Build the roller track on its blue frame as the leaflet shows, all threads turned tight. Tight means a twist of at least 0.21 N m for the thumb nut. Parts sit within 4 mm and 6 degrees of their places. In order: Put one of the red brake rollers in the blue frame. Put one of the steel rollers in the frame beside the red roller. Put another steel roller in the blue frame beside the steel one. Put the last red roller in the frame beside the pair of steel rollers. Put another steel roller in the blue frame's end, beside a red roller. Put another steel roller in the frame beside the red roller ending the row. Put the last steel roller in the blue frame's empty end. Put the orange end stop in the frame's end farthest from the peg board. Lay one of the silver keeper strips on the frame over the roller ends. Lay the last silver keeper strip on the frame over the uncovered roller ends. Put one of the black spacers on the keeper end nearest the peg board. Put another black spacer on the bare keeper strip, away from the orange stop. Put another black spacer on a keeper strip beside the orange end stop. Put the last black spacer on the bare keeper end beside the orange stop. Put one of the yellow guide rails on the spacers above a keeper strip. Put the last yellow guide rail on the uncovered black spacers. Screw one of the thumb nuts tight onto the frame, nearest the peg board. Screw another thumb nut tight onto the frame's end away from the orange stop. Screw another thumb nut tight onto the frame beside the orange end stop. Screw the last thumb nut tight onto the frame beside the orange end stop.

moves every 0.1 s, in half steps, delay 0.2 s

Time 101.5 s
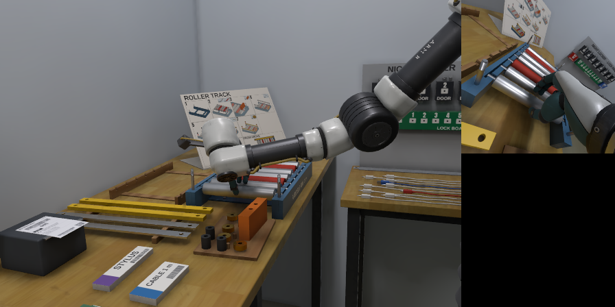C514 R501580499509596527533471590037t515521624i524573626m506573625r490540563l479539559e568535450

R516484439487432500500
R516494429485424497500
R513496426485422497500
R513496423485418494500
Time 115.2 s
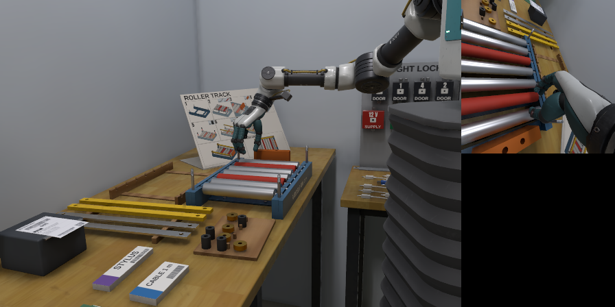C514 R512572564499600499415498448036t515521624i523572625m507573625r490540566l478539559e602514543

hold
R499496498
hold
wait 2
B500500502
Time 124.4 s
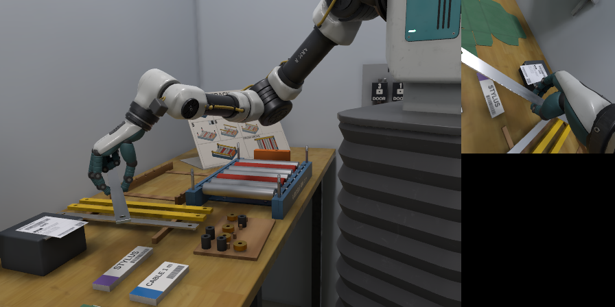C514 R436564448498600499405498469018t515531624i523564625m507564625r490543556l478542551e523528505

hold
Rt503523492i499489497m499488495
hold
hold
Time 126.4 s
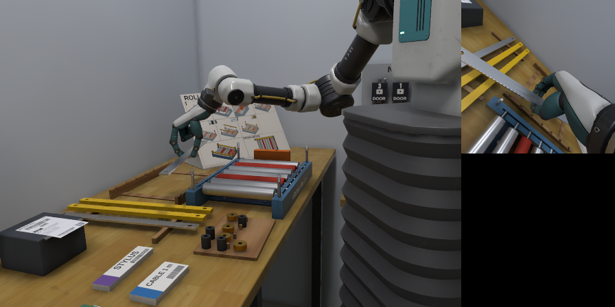C514 R469564525498600500402498522018t515531624i523564625m507564625r490543556l478542551e573528531

B500500464
B500499476
B500500489
hold
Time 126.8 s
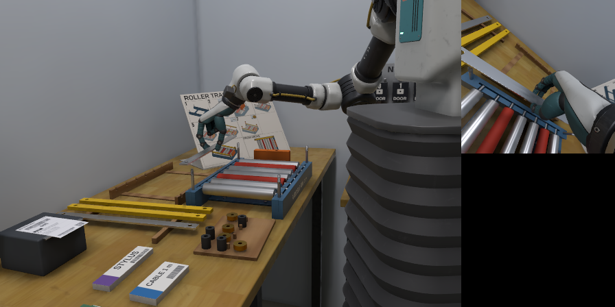C514 R485564542498600501407498536018t515531624i523564625m507564625r490543556l478542551e588528533

hold
hold
hold
hold
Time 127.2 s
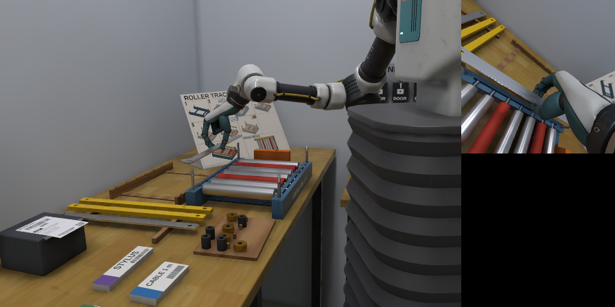C514 R487564544498600501407498537018t515531624i523564625m507564625r490543556l478542551e590528533

R503508500
R506518500
R504514499
hold
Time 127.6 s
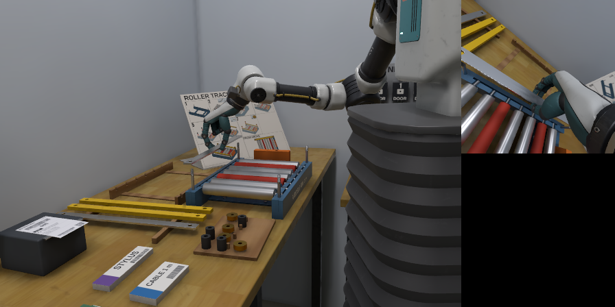C514 R487566545498600501407498537018t515531624i523564625m507564625r490543556l478542551e591529532

hold
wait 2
R500504497497498500500
R500510497
R500512500
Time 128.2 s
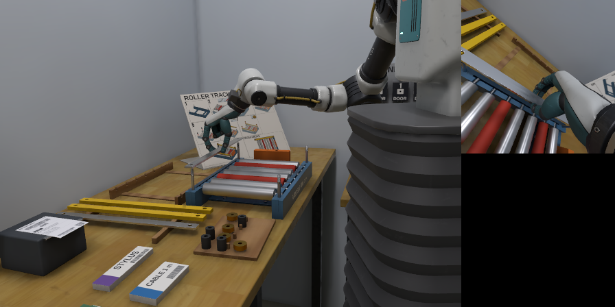C514 R487567545498600501407498537018t515531624i523564625m507564625r490543556l478542551e591529532

R499510498
hold
R500500497
hold
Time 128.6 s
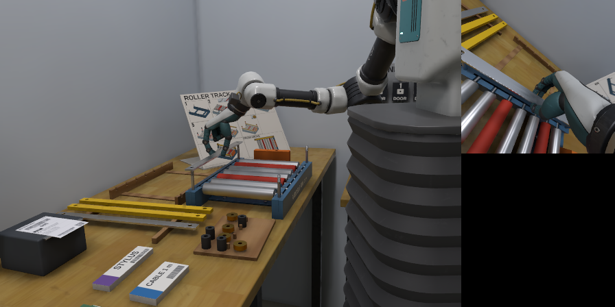C514 R487569545498600499407499537018t515531624i523564625m507564625r490543556l478542551e591530531

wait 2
R502498499
R502502499
R502508499
R500512497
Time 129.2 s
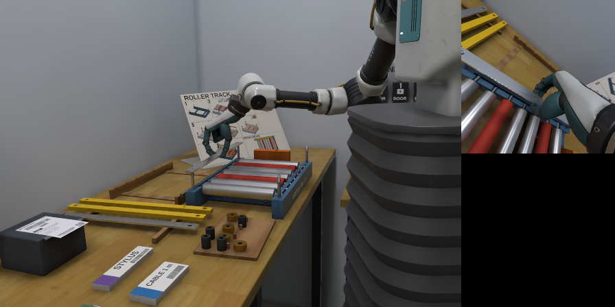C514 R487570545498600500407499537018t515531624i523564625m507564625r490543556l478542551e591531531

R500514497
R499510498
R499504498
hold
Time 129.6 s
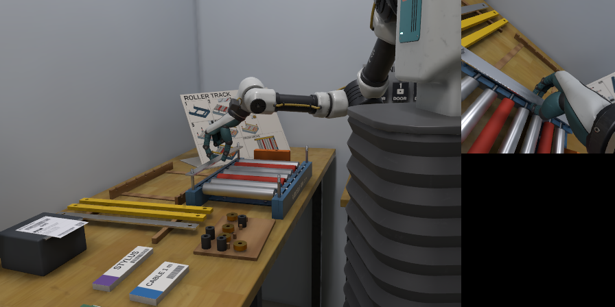C514 R487574545499600500407499537018t515531624i523564625m507564625r490543556l478542551e591533529

hold
hold
R500510497
R500520497
R500522497t503523492i499488496
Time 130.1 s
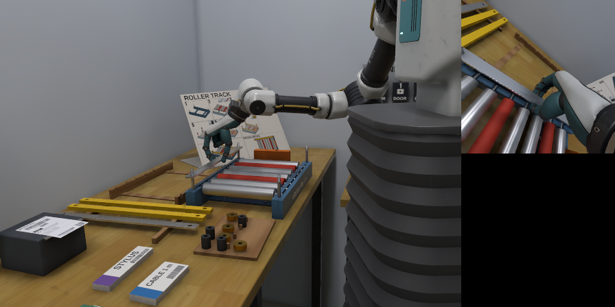C514 R487574545498600500407499537018t515531624i523564625m507564625r490543556l478542551e591533528

R500514497
R500508497
hold
hold
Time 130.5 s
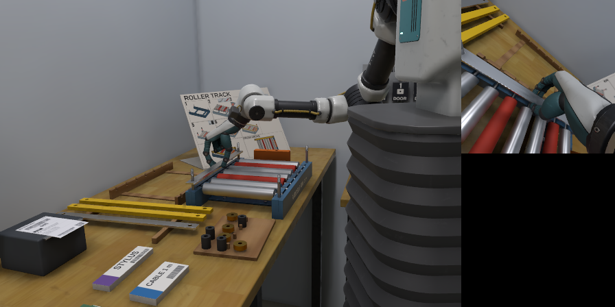C514 R487579545498600500407499537018t516531624i524564625m507564625r490543556l478542551e591536525

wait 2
Rt502518494i499491497m499491497
Rt501506498i500497499m500497499
Rt500499500i500501500m500501500
Rt500497500i500503500m500503500
Rt500495500i500505500m500505500
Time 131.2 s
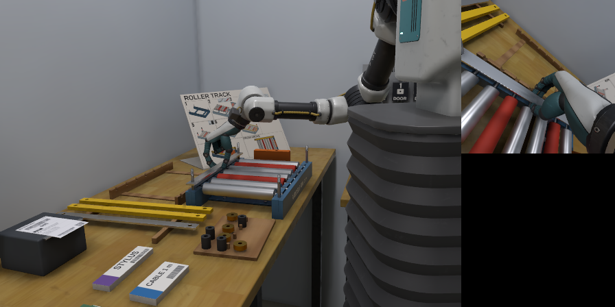C514 R487579545498600500407499537019t516530624i525564625m506564625r490543556l478542551e591536525

Rt500494500i499506500m500505500r500498504l501498502
Rt500496500i499503500m500503500r500499503l501498506
Rr500498507l500499504
R500496500r500499504l500499503
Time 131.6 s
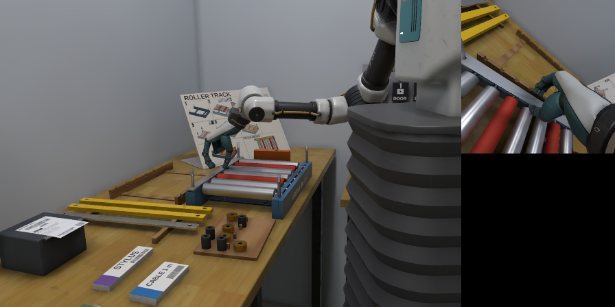C514 R487579544498600500407499537029t515525624i524570625m507569626r490543557l478541551e591536525

R496490501500488500500r500500504l500500502
R490484503500472500500r500500502
R482486510500450500500r500500502l501500502
R478492514501434502500r500500502
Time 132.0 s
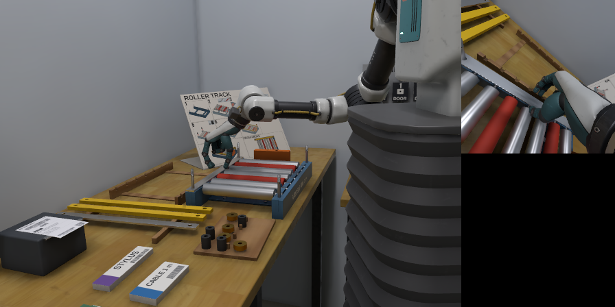C514 R487578545498600500406499534032t515523624i524571625m507570625r490541563l478539557e591535526

R475496516501426502500r500500502l500500502
R473496515500426500500r500499501l500500501
R473496515500426500500r500499501
R475496514500424500500
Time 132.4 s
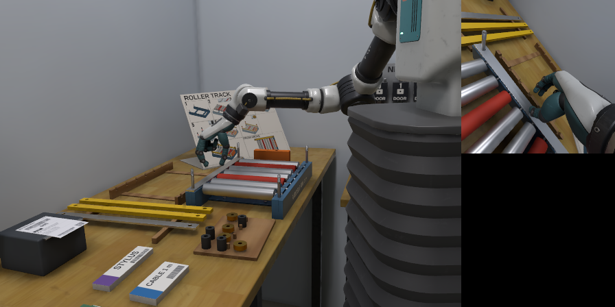C514 R483577548499600500400499493032t515523624i524571625m507570625r490541565l479539559e586528533

R476498512500428503500
R481514506500446503500
R490530501500468500500
R499528498500486500500
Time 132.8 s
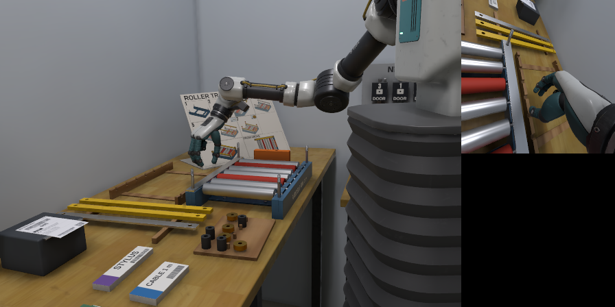C514 R477577551499600498417498445032t515523624i524571625m507570625r490540566l478539559e567525531

hold
hold
R503496497502500499500
hold
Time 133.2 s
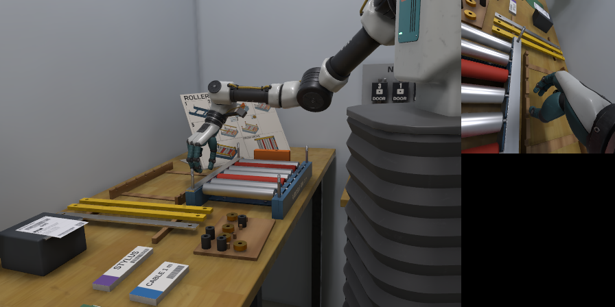C514 R476582552498600497426497433032t515523624i524571625m507570625r490540566l478539559e558523528

R502496496
B500500503
B500500512
B500500527
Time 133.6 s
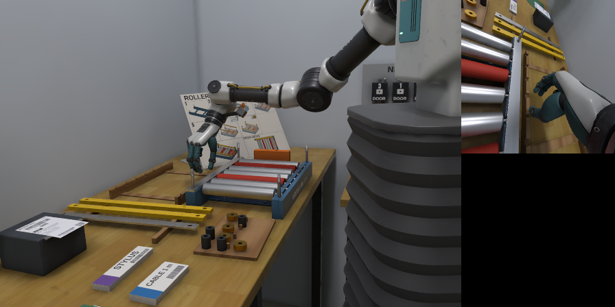C514 R476582551499600498426498433032t515523624i524571625m507570625r490540566l478539559e558523527

B500501542
B500501556
B500501565
B500501573
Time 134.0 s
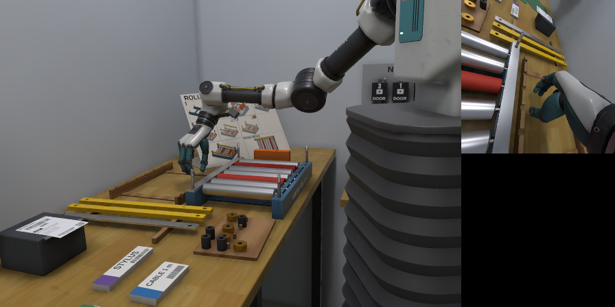C514 R468582543499600498431498428032t515523624i524571625m507570625r490540566l478539559e551523525

B500501575
B500500576
B500500571
B500501565
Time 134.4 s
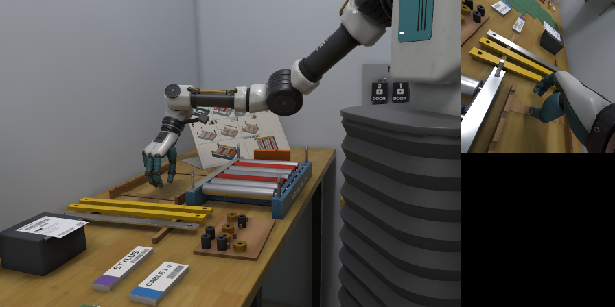C514 R446582515500600498447498415032t515523624i524571625m507570625r490540566l478539559e532523514

B500501554
B500501542
B500500527
hold
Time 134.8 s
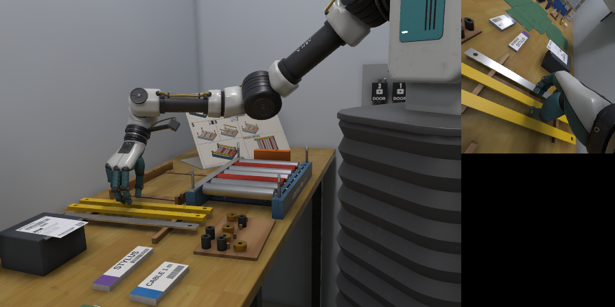C514 R432582483500600498465498406032t515523624i524571625m507570625r490540566l478539559e515523498

hold
hold
hold
hold
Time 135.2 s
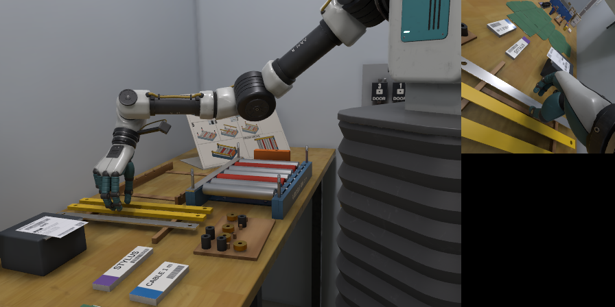C514 R430582478500600498468498405032t515523624i524571625m507570625r490540566l478539559e513523497

hold
R503506495
R502520490501498502500
R502534490
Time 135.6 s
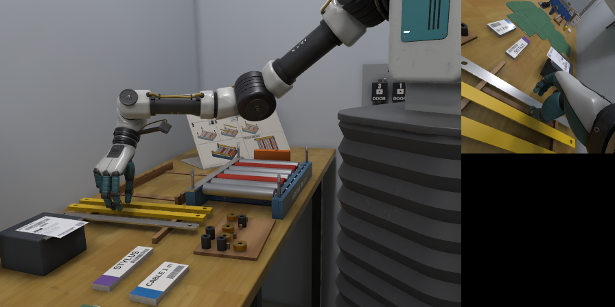C514 R430582478500600498468498405032t515523624i524571625m507570625r490540566l478539559e513524496

R500538494
R503532497
R502518499
R504506499
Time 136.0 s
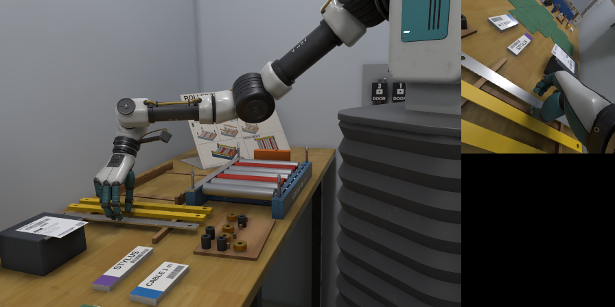C514 R430589476500600498469498405032t515523624i524571625m507570625r490540566l478539559e512524492

hold
hold
hold
hold
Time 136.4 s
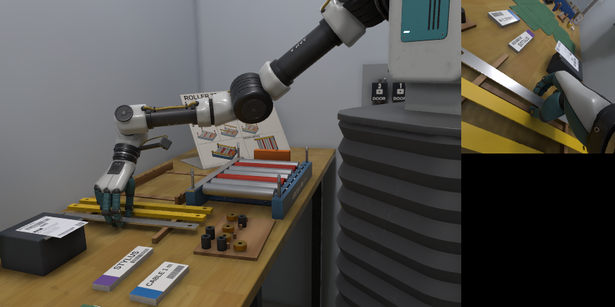C514 R430592476500600498469498405032t515523624i524571625m507570625r490540566l478539559e511524491

hold
hold
R504492499
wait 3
R503498500t500505500i500494500m500494500
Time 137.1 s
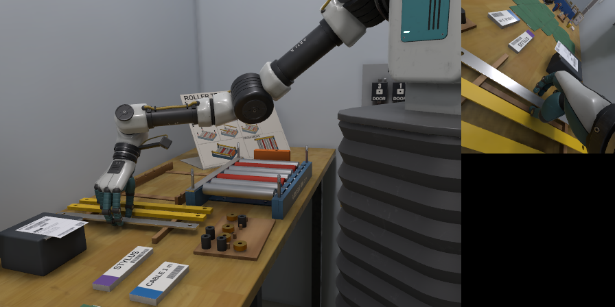C514 R430592476500600498469498405032t515523624i524571625m507570625r490540566l478539559e511524491

Rt500511500i500488500m500488500
Rt500511500i500489500
R504496499t500502501i500497500m500501500
Rt501509497i499497498m499496497r500500499
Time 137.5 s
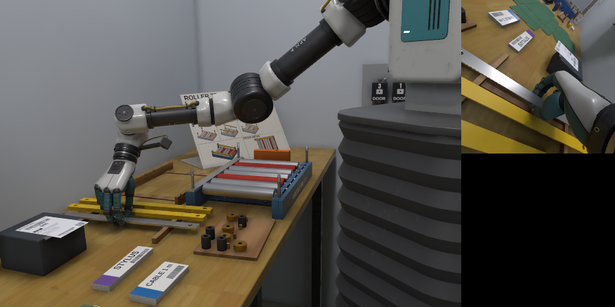C514 R430592476500600498469498405021t515528625i524564626m507564626r490540566l478539559e511524491

R506494500t502519493i498493496m499491495r500500497l501500497
R504484499t502525490i498488495m499487494
R503474497r500500497
R503468497i498487496m499487495r500500497l501500498
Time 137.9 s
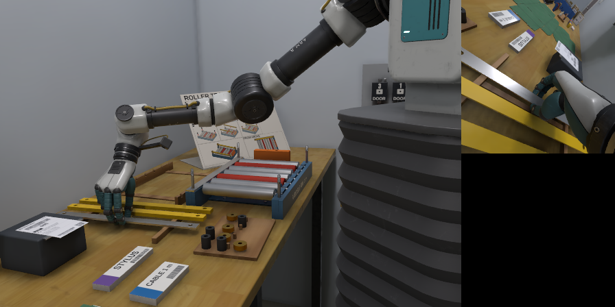C514 R430592477500600498469498405019t516530624i523564625m506563625r490540564l479539558e511524491

R504470499r500500497l501500498
R504478499r500500497l500500498
Rr500500497l500500498
hold
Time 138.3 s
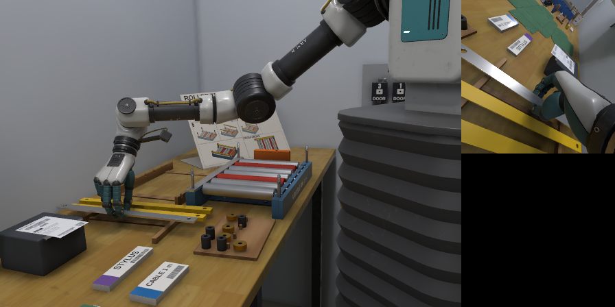C514 R430587476500600499469498405018t516530624i523563625m505563625r490540560l479539555e513524494

Ri499487496r500501498l500501498
hold
R503482500
R503462500r499501499l500501499
R503438500
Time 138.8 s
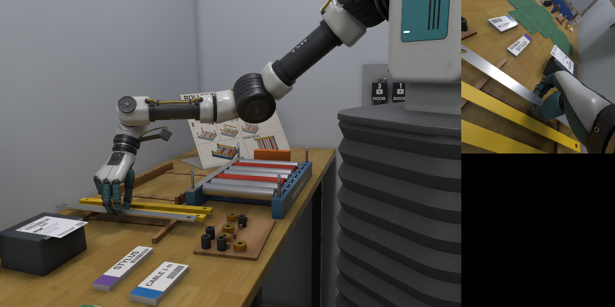C514 R430587476500600498469498405018t516530624i524563625m505563625r490541558l479540552e513524494

R504422499
R503408497500502500500t501524491r500501499l500501499
R502404496500504500500
R497416490500516500500
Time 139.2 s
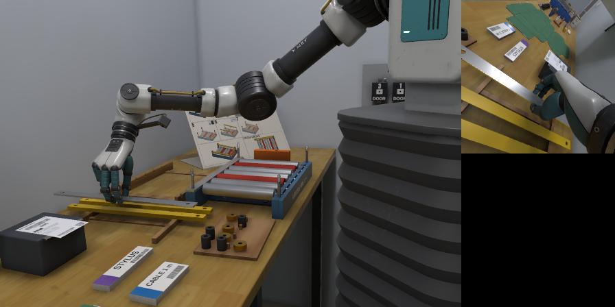C514 R430576476499600498469498405018t516530624i524563625m505563625r490541557l478541552e514523499

R488444476500536500500
R483472467500550500500
R479490463498554501500
R479494463498556501500
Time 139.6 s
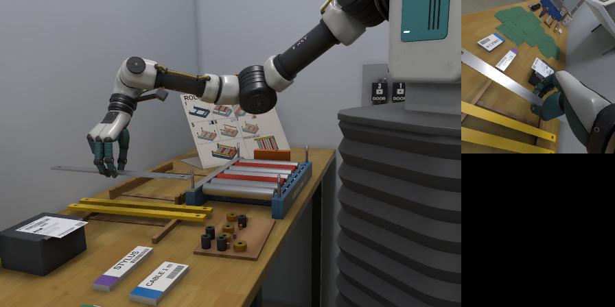C514 R428561474499600499457499410018t515530624i524563625m505563625r490542556l478542551e516520504

R479496463500558500500
R482496466501552502500
R483496470501544502500
R490496479500530500500
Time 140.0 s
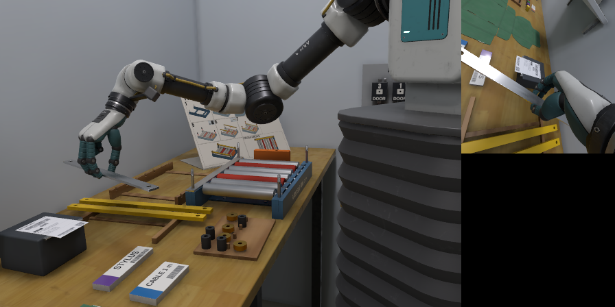C514 R423560466499600499422498437018t515530624i524563625m505563625r490542556l478542551e518529496

hold
R502496499501504502500
hold
hold
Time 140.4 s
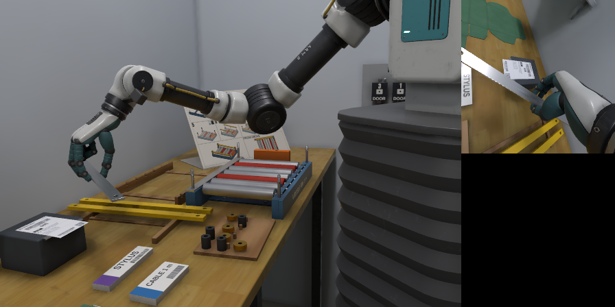C514 R421560463499600499413498451018t515530624i524563625m505563625r490542556l478542551e518531491

hold
B499503495
B497507485
B494513473
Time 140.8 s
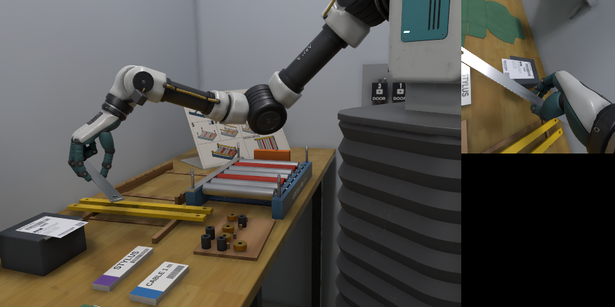C514 R421560463498600500413498452018t515530624i524563625m505563625r490542556l478542551e519531491

B491519462
B489525452
B488529444
B487532436
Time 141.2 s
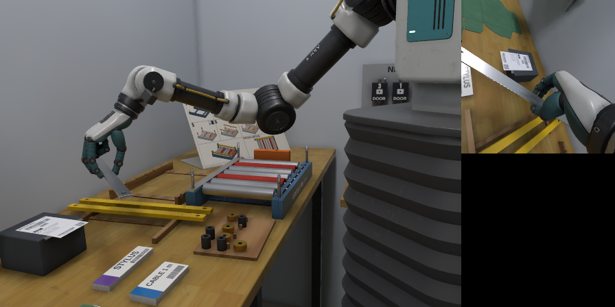C514 R427561472498600500409498458018t515530624i524563625m505563625r490542556l478542551e528531493

B485536429
B484539423
B484541420
B484542417
